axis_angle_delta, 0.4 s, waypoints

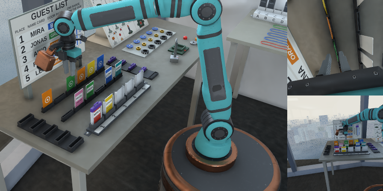R 689 285 889, 0 0 -100, -100 9 0, 24. Camera -102 1331 1666, 32 -76 -57, -91 -42 6

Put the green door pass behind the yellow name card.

position: 0.0 0.0 -1.3
